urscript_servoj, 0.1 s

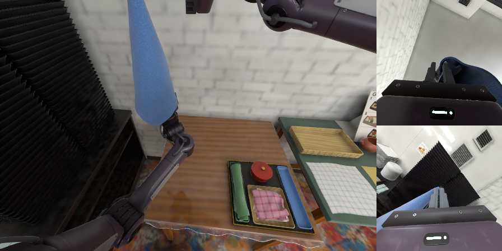R joints 125 26 -107 79 29 44 -100, 498 125 1464, -17 98 0, 57 10 82, 2. L joints 28 -3 -30 77 70 64 -33, 544 156 1239, 8 23 97, -95 31 0, 18. Torso joints 738. Base. Head 6 44. Camera 138 8 1453, 71 8 -70, 11 -99 0
servoj([2.1760, 0.4577, -1.8747, 1.3714, 0.4998, 0.7743, -1.7469]) # right
rq_move(249) # right
servoj([0.4812, -0.0556, -0.5194, 1.3361, 1.2291, 1.1112, -0.5687]) # left
rq_move(213) # left
set_torso([0.738])
set_base([0.000, 0.000, 0.0000])
set_head([0.1062, 0.7674])

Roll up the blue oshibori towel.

rq_move(248) # right
set_base([0.000, 0.000, 0.0004])
